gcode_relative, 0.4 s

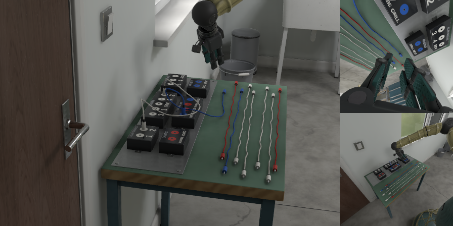R 784 -294 198, -19 -51 -84, 56 -76 33, 28. Camera 845 1581 802, 5 -91 -40, -100 -6 2

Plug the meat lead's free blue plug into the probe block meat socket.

G91 G1 X-25.2 Y-74.3 Z1.9 A-9.1 B16.7 C12.0 S27.8
